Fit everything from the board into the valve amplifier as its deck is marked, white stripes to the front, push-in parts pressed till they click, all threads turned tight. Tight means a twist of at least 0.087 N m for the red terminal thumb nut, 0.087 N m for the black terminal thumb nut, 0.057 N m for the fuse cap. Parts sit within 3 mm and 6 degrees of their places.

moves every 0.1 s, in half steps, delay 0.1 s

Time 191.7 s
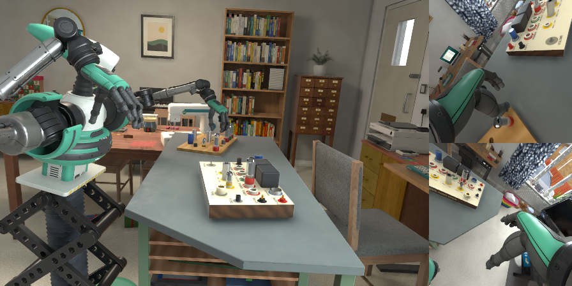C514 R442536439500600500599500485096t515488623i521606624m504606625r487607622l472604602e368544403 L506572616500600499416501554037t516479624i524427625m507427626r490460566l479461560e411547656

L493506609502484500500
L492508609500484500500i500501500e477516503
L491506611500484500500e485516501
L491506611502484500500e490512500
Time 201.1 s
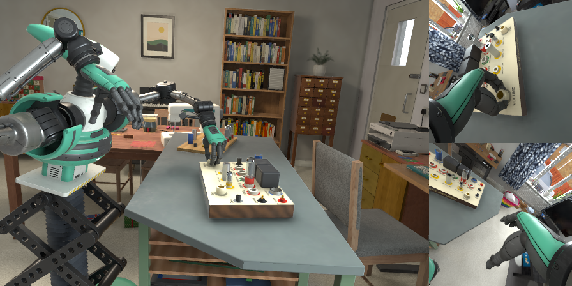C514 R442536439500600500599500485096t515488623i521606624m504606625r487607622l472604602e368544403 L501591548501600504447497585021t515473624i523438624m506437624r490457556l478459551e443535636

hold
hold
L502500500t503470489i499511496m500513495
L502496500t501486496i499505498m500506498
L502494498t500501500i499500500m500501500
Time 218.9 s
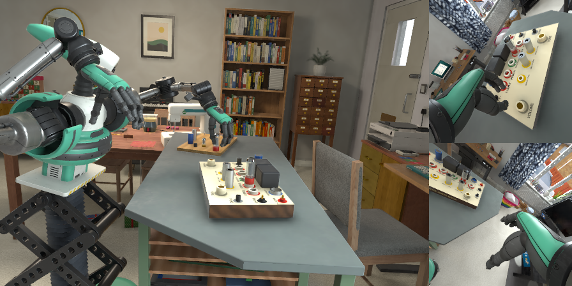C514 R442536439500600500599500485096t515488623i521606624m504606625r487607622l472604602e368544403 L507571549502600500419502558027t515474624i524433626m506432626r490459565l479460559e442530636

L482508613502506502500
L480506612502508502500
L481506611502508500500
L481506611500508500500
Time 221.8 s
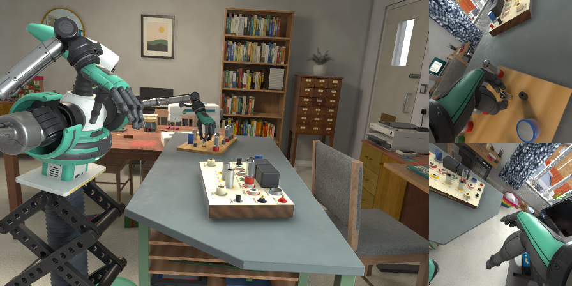C514 R442536439500600500599500485096t515488623i521606624m504606625r487607622l472604602e368544403 L491593651501600500434501575021t515472625i524436626m506435625r490459566l479461560e395555658

L498504500t500498500m500503500
Lt501491497i499504498m500503498l500500499
L500504500t502482494i498508497m500507497r500500497l500500497
Lt503475490i498511495m499509495l501500497
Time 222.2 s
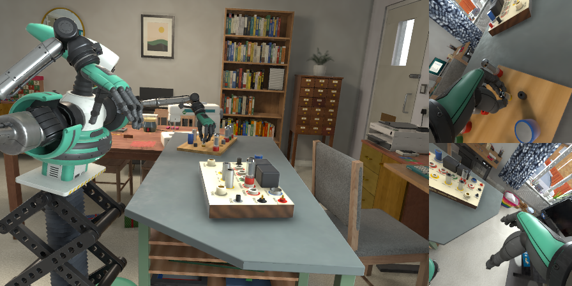C514 R442536439500600500599500485096t515488623i521606624m504606625r487607622l472604602e368544403 L490594651502600500434501575014t515469625i524440626m506441625r490459566l479461559e395555658

Lt503477492r500500497
L500498500i498512496m499510496r500500497l501499497
L500484500t503478492
L500466498r500500497l500500498
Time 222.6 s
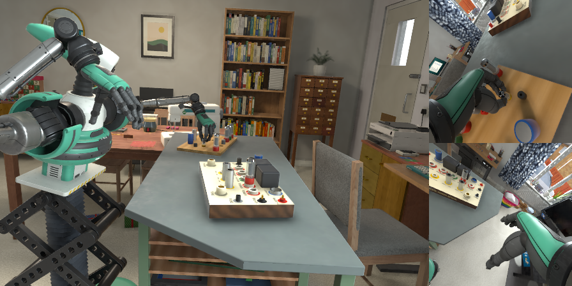C514 R442536439500600500599500485096t515488623i521606624m504606625r487607622l472604602e368544403 L490594651502600500434501575011t515467624i524440625m505441624r490460562l479461556e395555658

L501448486r500499497l500500498
L505436470500504500500
L509434445500508500500
R500500500 L514442421500510500500i497513495r500499498l500499498
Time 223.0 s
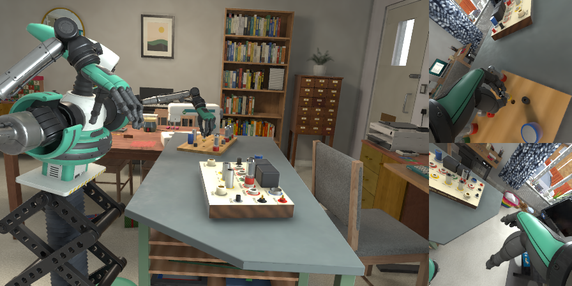C514 R442536439500600500599500485096t515488623i521606624m504606625r487607622l472604602e368544403 L491585648502600500434501576011t515467624i524440625m505442625r490459558l479460553e396554658

L517458406500512500500
L517470397500512500500
L518480393500512500500r499499499l500499499
L519488391500512500500
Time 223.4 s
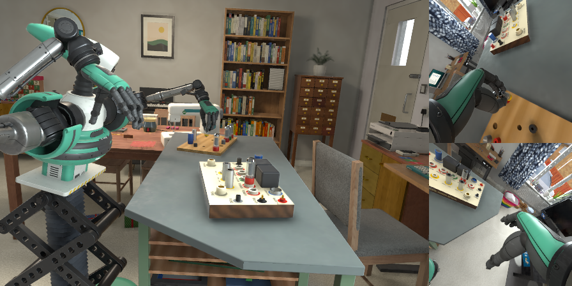C514 R442536439500600500599500485096t515488623i521606624m504606625r487607622l472604602e368544403 L494575629502600500441501581011t515467624i523440625m505442625r490458557l478459551e403550658

L519492391500514500500
L519496391500514500500
L519496391498514500500e555474484
Re498496502 L519496391498512500500e556468478
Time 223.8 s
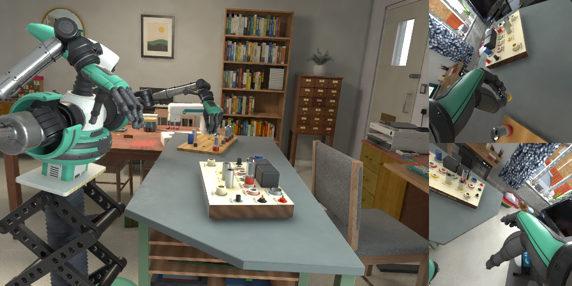C514 R442536439500600500599500485096t515488623i521606624m504606625r487607622l472604602e368544403 L499573606501600501449500586011t515467624i523440625m505442625r489457556l478458551e413546656

L518496393500512500500e560468471
L520498394500512500500e563468465
L521496392498514500500
L521494392498514500500
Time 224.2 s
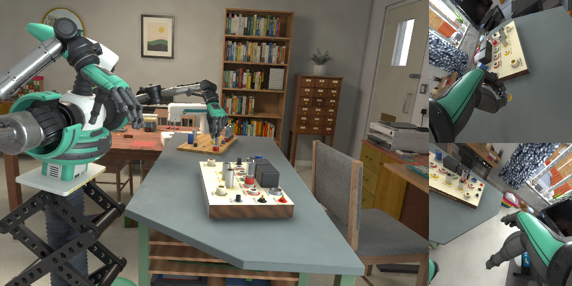C514 R442536439500600500599500485096t515488623i521606624m504606625r487607622l472604602e368544403 L503572582501600500458500591011t515467624i523440625m505442625r489457556l478458551e426539650

L519496391500512500500
L519496391500512498500e560472444
L519500391498514498500e559476438
L519500391498514500500e559480429
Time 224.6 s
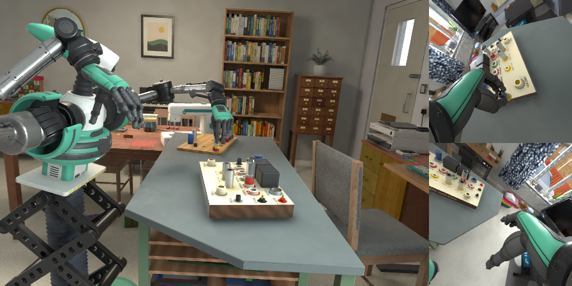C514 R442536439500600500599500485096t515488623i521606624m504606625r487607622l472604602e368544403 L507571559501600501467500594011t515467624i523440625m505442625r489457556l478458551e441533638

L518506393498512500500e556486427
L519512400500512498500
L515520417500510498500
L510528437498508500500
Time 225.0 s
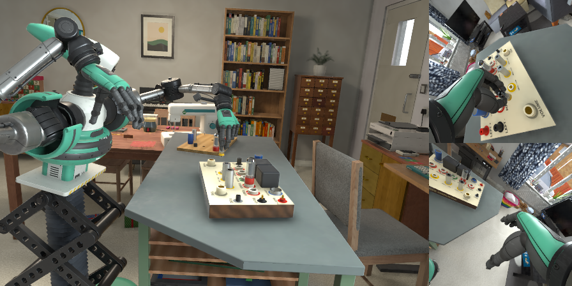C514 R442536439500600500599500485096t515488623i521606624m504606625r487607622l472604602e368544403 L512573536501600500476500597011t515467624i523440625m505442625r489457556l478458551e453529622

L508528463
L506528485
L500518498
hold
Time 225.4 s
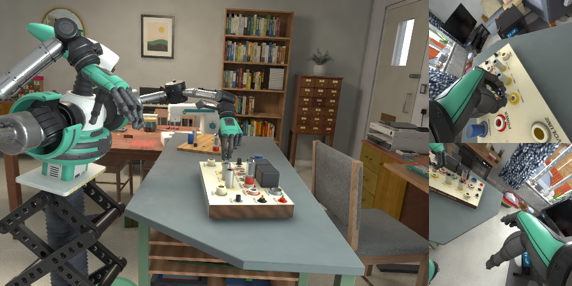C514 R442536439500600500599500485096t515488623i521606624m504606625r487607622l472604602e368544403 L514579527501600500480500598011t515467624i523440625m505442625r489457556l478458551e458532615

hold
L500498500
hold
L498502502498500500500
L496506501495500497500
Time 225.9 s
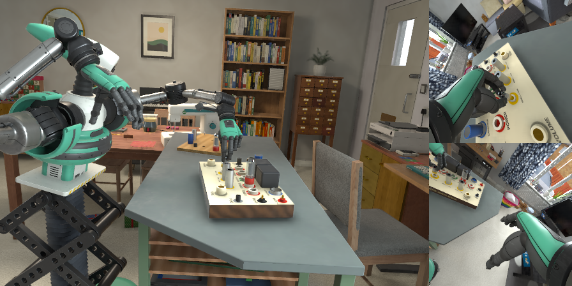C514 R442536439500600500599500485096t515488623i521606624m504606625r487607622l472604602e368544403 L514579527501600500480501598011t515467624i523440625m505442625r489457556l478458551e458533615

L498510502
L500512502
L500512500
L500512500
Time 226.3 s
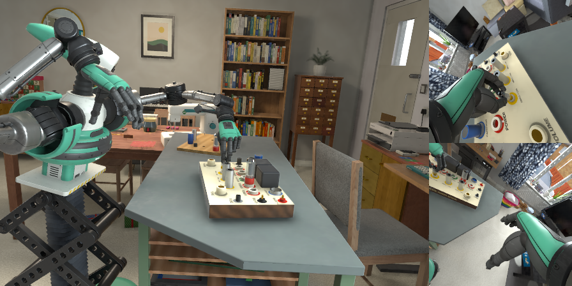C514 R442536439500600500599500485096t515488623i521606624m504606625r487607622l472604602e368544403 L513581527503600497480503598011t515467624i523440625m505442625r489457556l478458551e457534617

L500512500t502478492e500496498
L498514502
L500518502
L500522502
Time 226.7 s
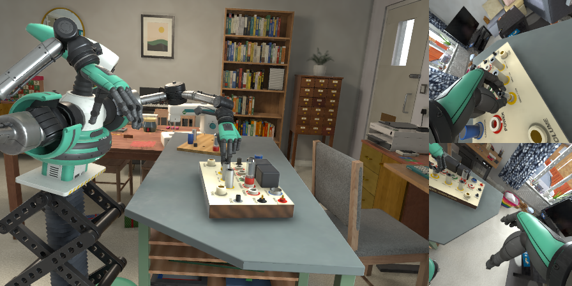C514 R442536439500600500599500485096t515488623i521606624m504606625r487607622l472604602e368544403 L513583527503600497480504598011t514467624i523440625m505442625r489457556l478458551e457534617

L500524502502500502500
L500528502
L502502498500500500500
L502500500
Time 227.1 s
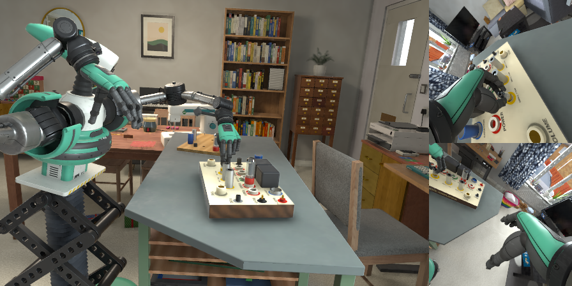C514 R442536439500600500599500485096t515488623i521606624m504606625r487607622l472604602e368544403 L513584527503600496480504598011t513467624i523440625m505442624r489457556l478458551e457534617

L502498498500500500500
L500498500
L500498500
hold
